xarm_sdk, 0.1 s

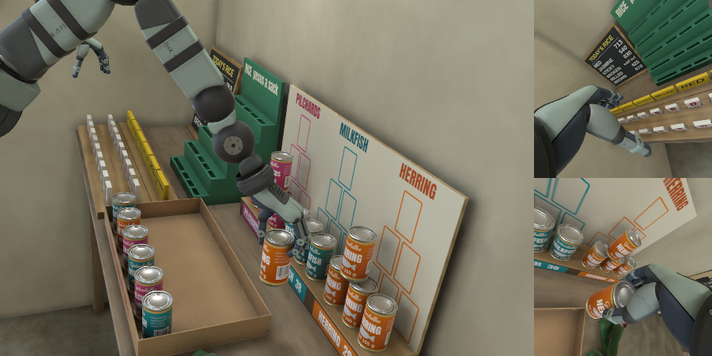R 379 -593 199, 0 0 -100, 40 -92 0, 45, tips 12 8 105, 17 65 105, 3 68 105, -11 63 102. L 538 176 307, 0 0 -100, -100 0 0, 81, tips 13 10 103, 18 -89 104, 3 -89 105, -11 -90 102. Base. Camera -260 -990 669, 75 52 -42, 61 -79 11
right.set_servo_cartesian([379.4, -592.9, 199.4, 179.9, -0.2, 23.4])
right.set_gripper_position(480)
right.move_thumb(12.4, 8.5, 104.6)
right.move_index(17.2, 65.4, 105.3)
right.move_middle(3.0, 67.7, 105.0)
right.move_ring(-11.0, 62.7, 102.0)
left.set_servo_cartesian([538.1, 176.4, 307.4, 179.9, 0.0, -90.0])
left.set_gripper_position(850)
left.move_thumb(12.6, 10.3, 103.3)
left.move_index(17.7, -89.0, 104.3)
left.move_middle(3.4, -89.5, 105.3)
left.move_ring(-10.6, -90.1, 102.1)
base.move(0.0, 0.0, 0.0)

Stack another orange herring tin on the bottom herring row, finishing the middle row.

right.set_servo_cartesian([384.7, -652.3, 215.1, 180.1, 0.3, 37.4])
right.set_gripper_position(327)
right.move_thumb(12.3, 33.6, 100.5)
right.move_index(16.8, 51.3, 102.6)
right.move_middle(3.4, 59.6, 103.3)
right.move_ring(-10.5, 59.5, 101.4)
left.set_servo_cartesian([538.2, 175.8, 307.3, 179.9, 0.0, -90.0])
base.move(0.1, 0.1, 0.0)
